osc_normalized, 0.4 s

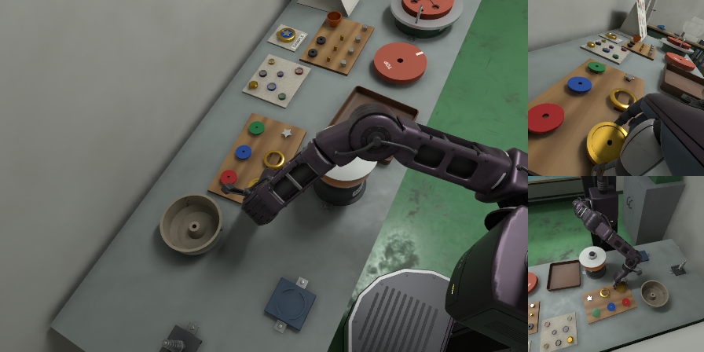R 591 -39 29, 37 -1 -93, -2 -100 0, 34, tips 13 7 105, 13 70 106, 5 37 58, -8 33 53, -17 33 47. Base. Camera 297 310 901, 30 -38 -87, -87 -48 -9

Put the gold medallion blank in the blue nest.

[-0.047, 0.028, 0.091, -0.007, 0.016, 0.383, 0.52, 0.000, 0.006, -0.001, 0.002, -0.007, -0.001, 0.000, 0.000, -0.011, 0.000, -0.001, -0.010, 0.000, 0.000, -0.007, 0.000, 0.000, 0.000]
